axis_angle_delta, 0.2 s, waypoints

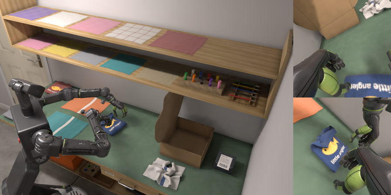R 476 21 125, 4 -5 -100, 88 47 1, 42, tips 15 18 124, 21 75 126, 4 75 125, -13 76 122, -27 78 109. L 636 69 125, -1 -10 -99, -70 71 -7, 42, tips 15 -18 124, 21 -75 125, 4 -75 125, -13 -76 122, -28 -78 109. Base. Camera -2 -1330 1384, 44 69 -58, 85 -53 0

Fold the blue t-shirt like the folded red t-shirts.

right position: 1.1 0.4 -1.7; rotation: 0.12 -0.21 -0.97 7.2; gripper: 4.4; thumb: 0.0 -0.1 0.0; index: 0.0 0.1 0.0; middle: 0.0 0.1 0.0; ring: 0.0 0.0 0.0; little: 0.0 -0.1 0.0
left position: 0.8 -0.4 -1.7; rotation: 0.91 0.28 0.30 1.7; gripper: 4.4; thumb: 0.0 0.1 0.0; index: 0.0 -0.1 0.0; middle: 0.0 -0.1 0.0; ring: 0.0 -0.1 0.0; little: 0.0 -0.1 0.0
base: 0.0 0.0 0.0
